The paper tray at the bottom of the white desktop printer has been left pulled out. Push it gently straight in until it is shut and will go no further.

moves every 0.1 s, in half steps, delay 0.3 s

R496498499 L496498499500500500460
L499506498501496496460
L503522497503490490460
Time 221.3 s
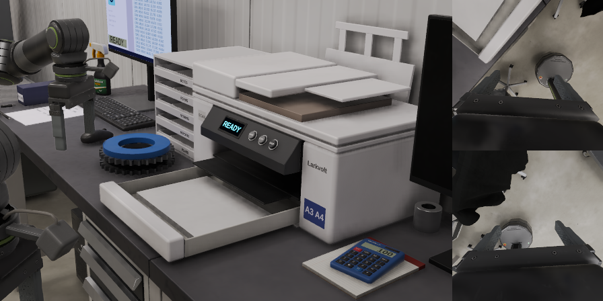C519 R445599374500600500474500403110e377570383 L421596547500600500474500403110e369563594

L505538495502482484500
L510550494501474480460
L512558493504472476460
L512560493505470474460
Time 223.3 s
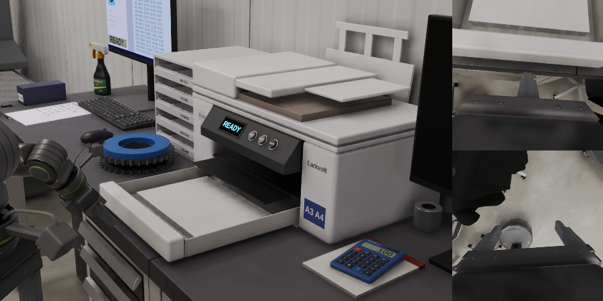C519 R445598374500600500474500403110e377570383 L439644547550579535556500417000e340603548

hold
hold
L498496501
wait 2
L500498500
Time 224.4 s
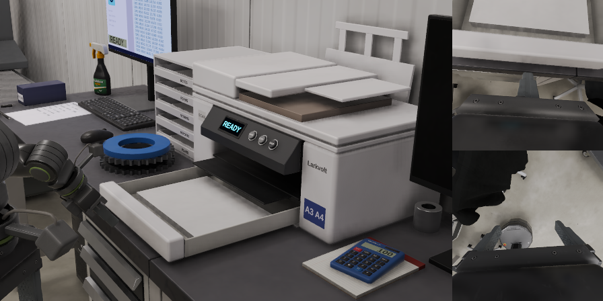C519 R444598374500600500474500403110e377570383 L440644548551579535556500417000e340603549

L538498527
L542498528
L546498529
L546498531
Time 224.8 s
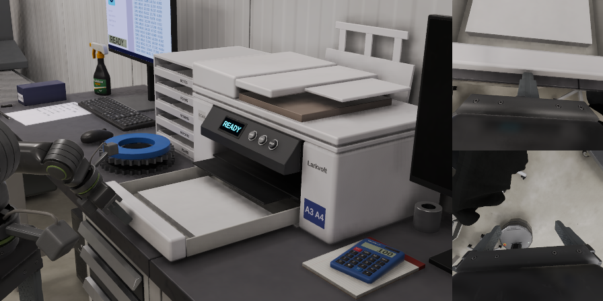C519 R445598374500600500474500403110e377570383 L447645553551579535556500417000e348601553

L546496531
L546496531
L546498531500500500500
L544498530
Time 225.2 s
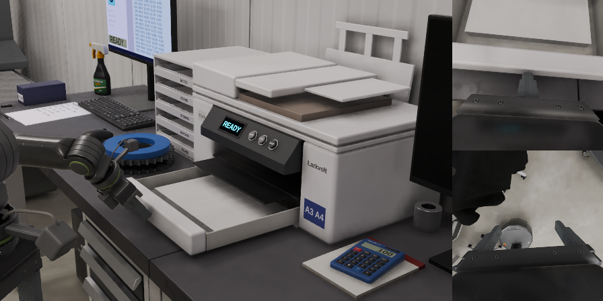C519 R445598374500600500474500403110e377570383 L457645559551579535556500417000e357598558

L544496530
L544496528
L546496531
L546498531
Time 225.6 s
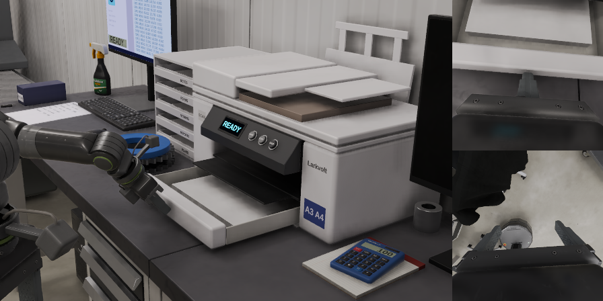C519 R445598374500600500474500403110e377570383 L468644567551579535556500417000e369593560

L544498528
L542496528
L538496527
L531496523
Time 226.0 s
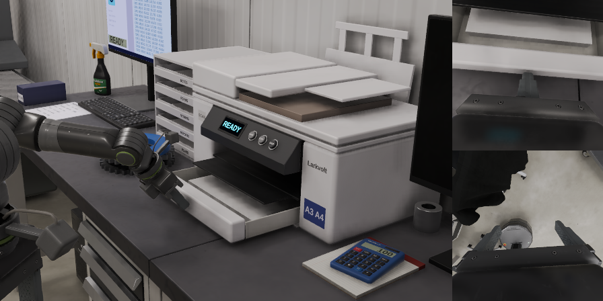C519 R445598374500600500474500403110e377570383 L478645574551579534556500417000e377589560

L526496517
L521496514
L516496510
L512496509
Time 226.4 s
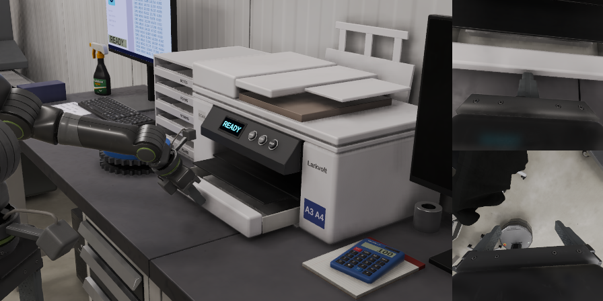C519 R445598374500600500474500403110e377570383 L487645580551579534556500417000e386584559

L509498506
L505498503
L505496503
hold
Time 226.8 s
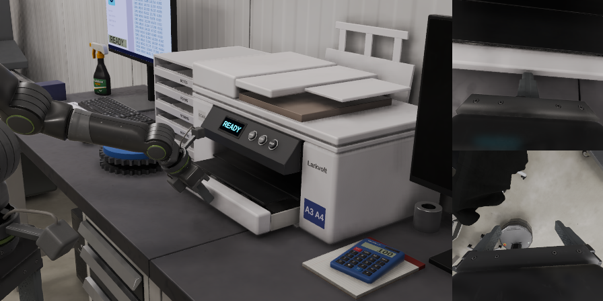C519 R445598374500600500474500403110e377570383 L491645583551579535556500417000e392581558

hold
L505496505
hold
L501496502501500498540
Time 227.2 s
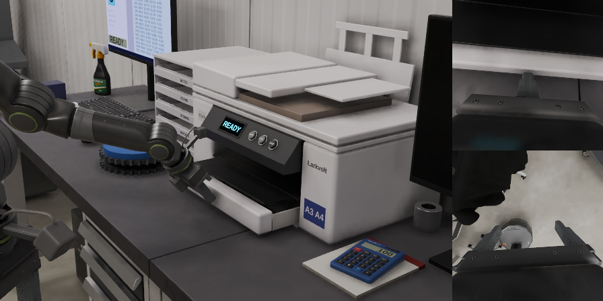C519 R444598374500600500474500403110e377570383 L492645583550579534556500417000e394580557

L486494492501500498540
L464490478501500498540
L437478463501500498540
L425458453501500498540
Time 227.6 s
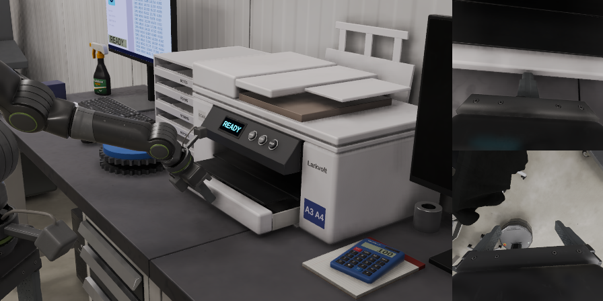C519 R444598374500600500474500403110e377570383 L492645583550579534556500417000e394580557

R493498496 L433442457500500500540
L449436468500500500540
L466442479500500500540
L481456487500500500540
